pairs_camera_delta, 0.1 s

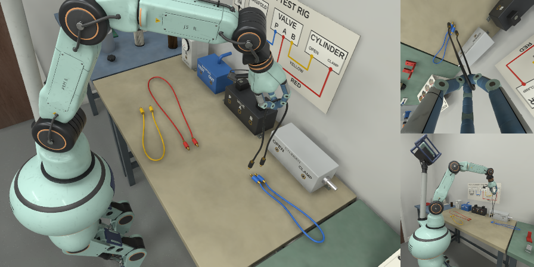R 208 -82 850, 41 55 73, 70 -70 14, 0, tips 0 -6 146, 6 3 147, -5 4 147. Base. Camera 924, 2 -68 -73

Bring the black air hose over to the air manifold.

position x=-30 y=-40 z=+36 rotation rx=+6.2 ry=+3.5 rz=+5.9 grip=+1 thumb thumb_x=+0 thumb_y=+12 thumb_z=-7 index index_x=-14 index_y=-8 index_z=-9 middle middle_x=+14 middle_y=-9 middle_z=-10 | base forward=+0 left=+0 turn_left=+0.0
